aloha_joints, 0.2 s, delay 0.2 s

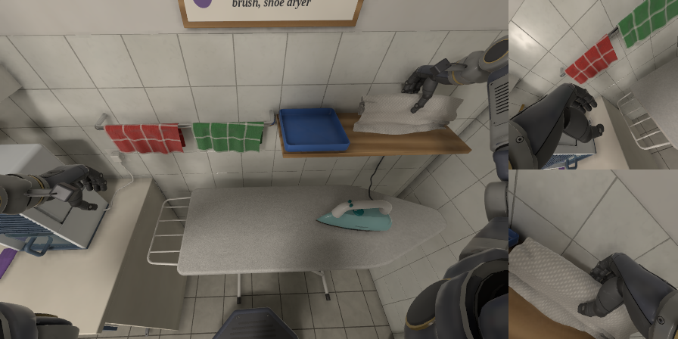R joints 55 83 -48 45 69 -66 -20, 656 -529 1340, 21 -1 -98, 98 -1 21, 47, tips 16 2 124, 21 64 126, 4 63 126, -13 62 122, -28 90 109. L joints 100 70 -77 121 66 -70 16, 409 370 1252, 9 0 -100, -100 0 -9, 37, tips 15 -21 124, 21 -73 125, 4 -73 125, -13 -73 122, -28 -74 109. Torso joints 827. Base. Camera 111 -6 1684, 64 -4 -77, -7 -100 0
[1.744, 1.216, -1.350, 2.107, 1.157, -1.227, 0.286, 0.38, 0.015, -0.021, 0.124, 0.021, -0.073, 0.125, 0.004, -0.073, 0.125, -0.013, -0.073, 0.122, -0.028, -0.074, 0.109, 0.959, 1.440, -0.832, 0.788, 1.196, -1.151, -0.351, 0.49, 0.016, 0.002, 0.124, 0.021, 0.064, 0.126, 0.004, 0.063, 0.126, -0.013, 0.062, 0.122, -0.028, 0.090, 0.109, 0.827, 0.000, 0.000, 0.000]

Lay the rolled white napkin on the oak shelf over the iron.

[1.744, 1.216, -1.350, 2.107, 1.157, -1.227, 0.285, 0.38, 0.015, -0.021, 0.124, 0.021, -0.073, 0.125, 0.004, -0.072, 0.125, -0.013, -0.073, 0.122, -0.028, -0.075, 0.109, 0.989, 1.417, -0.829, 0.833, 1.202, -1.175, -0.363, 0.33, 0.016, 0.022, 0.124, 0.021, 0.054, 0.124, 0.004, 0.057, 0.124, -0.012, 0.058, 0.121, -0.028, 0.091, 0.109, 0.827, 0.000, 0.000, 0.000]
